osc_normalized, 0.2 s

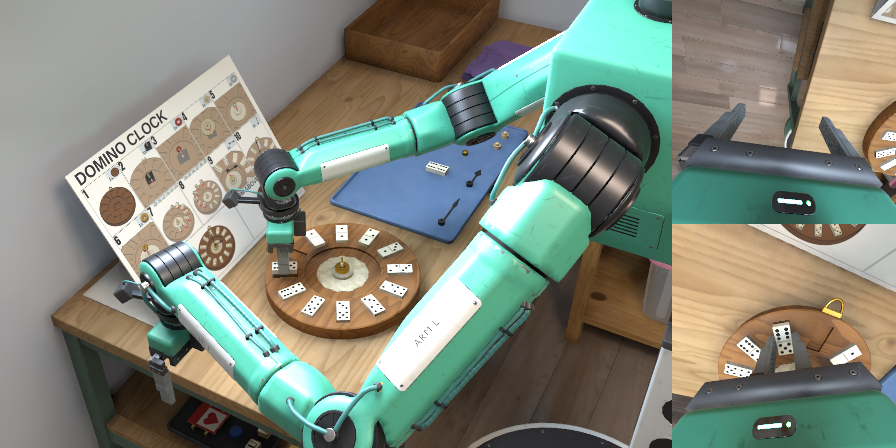R 619 62 57, 0 0 -100, 50 -87 0, 23. L 575 402 121, 0 0 -100, 0 -100 0, 110. Base. Camera -80 1058 1155, 39 -66 -64, -87 -49 -2

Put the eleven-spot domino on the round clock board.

[-0.002, -0.002, -0.024, 0.000, 0.000, 0.000, 0.73, 0.000, 0.000, 0.000, 0.000, 0.000, 0.000, -1.00, 0.000, 0.000, 0.000]
